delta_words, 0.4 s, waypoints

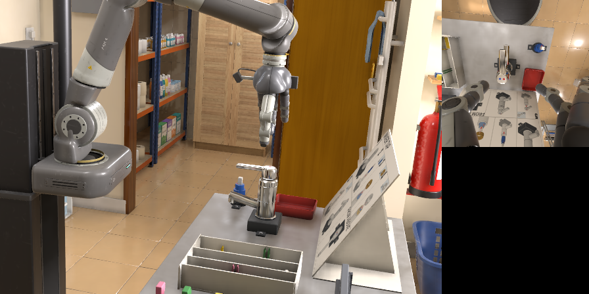R 145 352 1440, 0 100 0, 21 0 98, 97, tips 0 -67 176, 30 125 157, 0 53 178, -30 125 157. Camera 604, 2 27 96, 100 -6 0

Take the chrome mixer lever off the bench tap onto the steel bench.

R right 8 down 14 near 45 cw 1 close 27t500515500i500500500m500488500r500500500
